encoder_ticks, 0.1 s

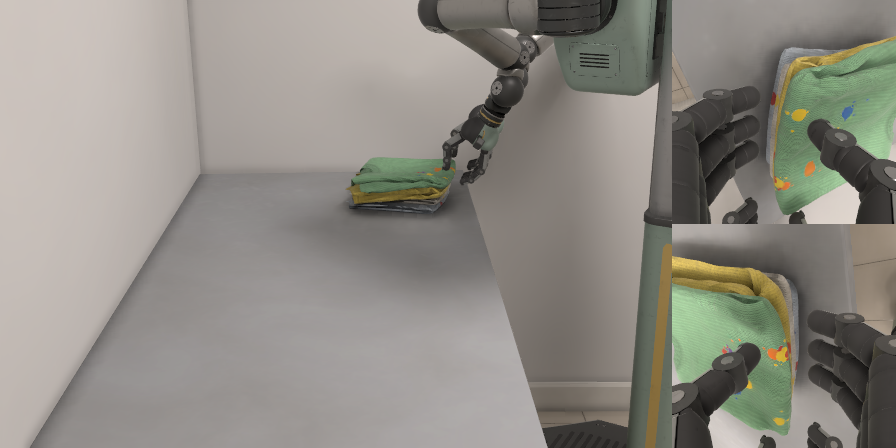R joints 82 62 -119 123 -28 -34 -69, 482 -215 107, 45 23 -86, -82 -27 -50, 34, tips 0 -27 145, 23 25 147, 0 25 147, -23 25 147. L joints 86 -18 -119 93 -80 -30 43, 443 -93 109, 49 10 -87, 82 27 50, 34, tips 0 27 145, 23 -25 147, 0 -25 147, -23 -26 147. Torso joints 840. Base. Camera -515 1925 763, 52 -79 -33, -84 -54 -3
2979,2750,694,3442,1725,1666,1266,34,0,-27,145,23,25,147,0,25,147,-23,25,147,3032,1842,692,3103,1141,1710,2542,34,0,27,145,23,-25,147,0,-25,147,-23,-26,147,840,0,0,2048

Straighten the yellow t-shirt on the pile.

3003,2747,702,3450,1674,1679,1304,37,0,-29,145,23,27,147,0,27,147,-23,27,147,3063,1849,695,3125,1156,1743,2544,37,0,29,145,23,-27,147,0,-27,147,-23,-27,147,839,0,0,2048
